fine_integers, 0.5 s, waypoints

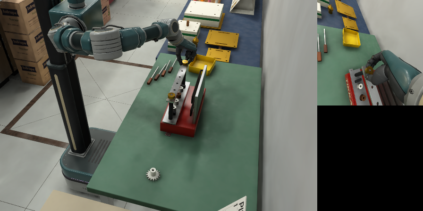R 539 29 195, 0 -1 -100, 71 71 -1, 21, tips 13 29 124, 25 62 125, 7 67 125, -10 43 56, -22 42 51. Base. Camera 733 -1131 918, -20 74 -65, 96 27 1
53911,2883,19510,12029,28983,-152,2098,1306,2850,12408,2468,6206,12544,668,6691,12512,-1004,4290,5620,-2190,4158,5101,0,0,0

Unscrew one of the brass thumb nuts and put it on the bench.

54097,2683,19566,19779,24324,-191,3441,1335,2057,12411,2444,7210,12496,681,7498,12525,-1004,4191,5820,-2117,4074,5182,26,-2,-4
